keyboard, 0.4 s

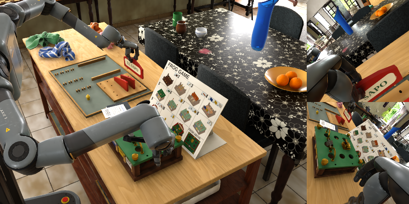R 19 741 727, 0 100 0, 27 0 96, 33, tips 16 22 123, 26 71 124, 6 71 124, -13 40 67. L -121 818 1573, 7 100 5, -82 8 -56, 5, tips 17 -34 123, 24 -56 124, 6 -55 124, -13 -42 58. Base. Camera 983, 0 58 82, 100 1 0

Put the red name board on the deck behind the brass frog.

L> d14 r71 s45 x5 ring 0 -1 -2
